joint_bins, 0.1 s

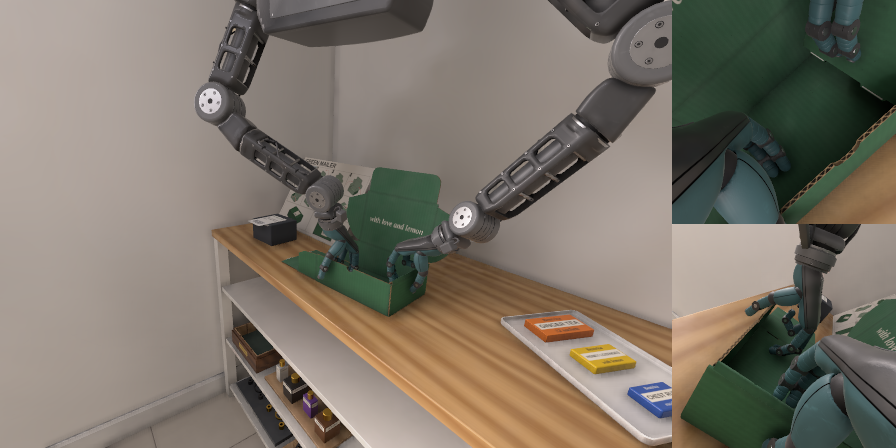R joints 3 54 -92 94 38 9 -30, 56 -156 834, 2 17 -99, 14 98 17, 38, tips 15 18 124, 24 70 125, 7 72 126, -10 41 62. L joints -23 19 -66 87 -33 -53 67, 23 15 807, -33 9 -94, -90 28 34, 68, tips 15 3 124, 22 -79 124, 6 -81 124, -10 -41 65. Torso joints 721. Base. Camera -619 -440 1185, 78 56 -29, 59 -81 3

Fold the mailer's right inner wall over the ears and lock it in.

135 128 119 128 139 133 121 60 128 128 128 128 128 128 128 128 128 128 128 128 128 128 128 127 128 128 128 195 128 128 128 128 128 128 128 128 128 128 128 128 129 128 128 128
